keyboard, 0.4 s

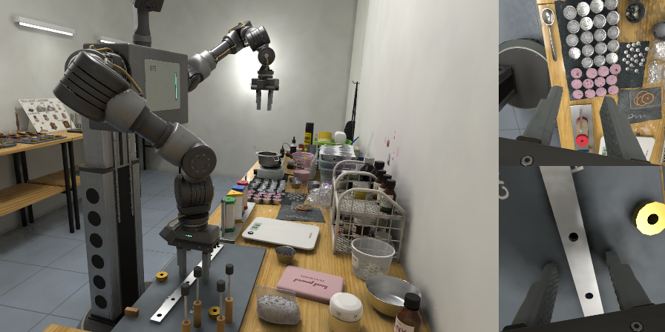R -116 439 708, 0 100 0, -96 0 29, 48. L 66 91 1444, 0 100 0, 87 0 -49, 40. Base. Camera 461, 1 24 97, 100 -4 0

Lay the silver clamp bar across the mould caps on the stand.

R> x48
